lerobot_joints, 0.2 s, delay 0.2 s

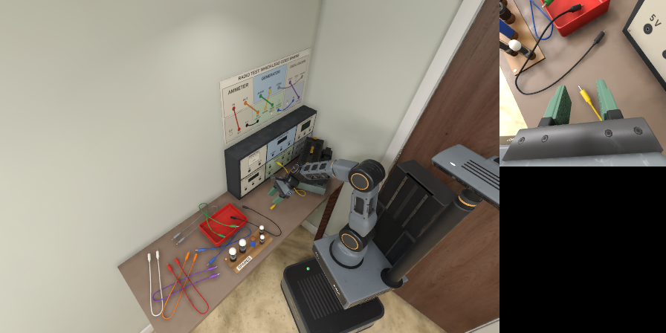R joints 68 6 125 -122 -48 -113, 317 -319 86, 68 1 -74, 6 -100 5, 42. Torso joints 365. Base. Camera 689 394 1039, -24 -69 -68, -95 31 1
{"j1.pos": 68.0, "j2.pos": 5.8, "j3.pos": 124.9, "j4.pos": -122.3, "j5.pos": -48.2, "j6.pos": -112.7, "grip.pos": 45, "t1.pos": 365.2, "forward.pos": 0.0, "left.pos": 0.0, "turn_left.pos": 0.0}

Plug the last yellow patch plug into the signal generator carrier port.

{"j1.pos": 73.9, "j2.pos": 14.5, "j3.pos": 129.1, "j4.pos": -102.2, "j5.pos": -56.3, "j6.pos": -137.1, "grip.pos": 45, "t1.pos": 365.2, "forward.pos": 0.1, "left.pos": 0.0, "turn_left.pos": 0.0}
